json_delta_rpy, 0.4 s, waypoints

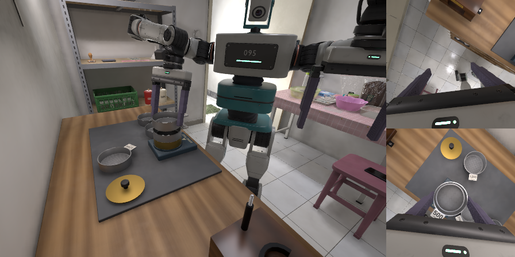R 473 -214 135, 25 -4 -97, -14 -99 0, 100. L 505 246 212, 0 0 -100, 0 -100 0, 128. Base. Camera 955 74 384, -83 -32 -46, -37 93 2

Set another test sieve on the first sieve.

{"right": {"position": {"x": 0.3, "y": 0.6, "z": -10.5}, "grip": 0.70}, "left": {"position": {"x": -0.2, "y": -0.1, "z": 0.1}}, "base": {"forward": -0.2, "left": -0.1, "turn_left": 0.0}}
